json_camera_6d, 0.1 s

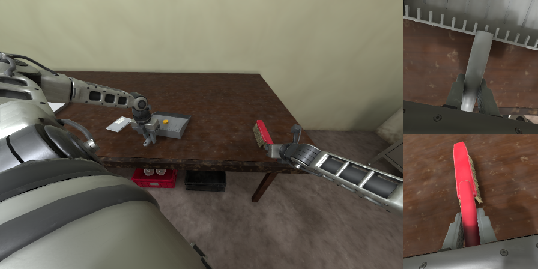R 311 60 599, 3 -2 100, 100 2 -3, 22. L -249 26 662, 0 73 68, 97 15 -17, 22. Camera 507, 0 -73 -68
{"right": {"position": [0.311, 0.060, 0.599], "rotation": [0.021, -1.000, -0.019, 0.999, 0.021, -0.033], "gripper": 0.022}, "left": {"position": [-0.249, 0.026, 0.662], "rotation": [0.230, -0.663, 0.712, 0.973, 0.153, -0.171], "gripper": 0.022}}

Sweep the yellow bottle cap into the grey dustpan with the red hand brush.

{"right": {"position": [0.311, 0.060, 0.599], "rotation": [0.021, -0.999, -0.024, 0.999, 0.022, -0.033], "gripper": 0.000}, "left": {"position": [-0.249, 0.022, 0.665], "rotation": [0.153, -0.679, 0.718, 0.988, 0.102, -0.114], "gripper": 0.000}}
